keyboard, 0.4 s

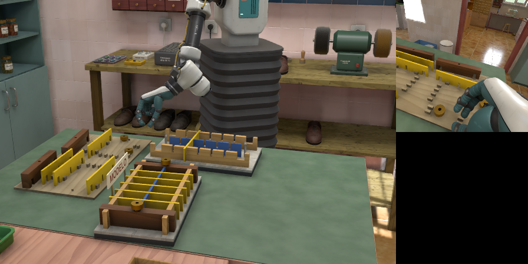R -173 535 1588, -19 88 -42, -96 -8 26, 13, tips 15 33 125, 24 61 125, 6 61 125, -10 40 66, -22 39 60. Base. Camera 640, 0 34 94, 100 0 0

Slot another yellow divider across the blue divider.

> a93 f4 w17 l3 x1
